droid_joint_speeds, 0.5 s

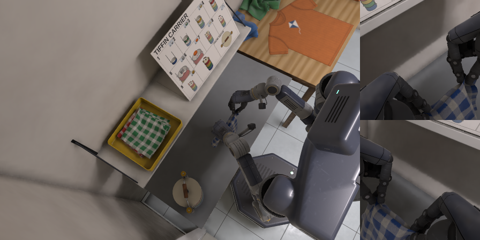R joints -25 -7 27 123 33 -77 -8, 394 -100 219, 2 37 -93, 94 30 14, 0, tips 15 38 125, 22 50 126, 7 52 126, -10 43 56, -22 42 51. L joints -17 -2 -13 122 -2 -74 19, 392 7 224, 8 -25 -96, -96 24 -14, 0, tips 15 -37 125, 24 -49 125, 3 -47 124, -11 -43 56, -22 -42 51. Torso joints 714. Base. Camera 206 372 1484, 29 -21 -93, -82 -56 -13

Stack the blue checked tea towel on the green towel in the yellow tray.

[0.05, -0.05, 0.02, -0.09, 0.20, 0.09, 0.02, 1.00, 0.000, 0.000, 0.000, 0.000, 0.000, 0.000, 0.000, 0.000, 0.000, 0.000, 0.000, 0.000, 0.000, 0.000, 0.000, -0.02, 0.03, -0.02, 0.01, -0.07, -0.05, 0.03, 1.00, 0.000, 0.000, 0.000, 0.000, 0.000, 0.000, 0.000, 0.000, 0.000, 0.000, 0.000, 0.000, 0.000, 0.000, 0.000, 0.000, 0.000, 0.000, 0.000]
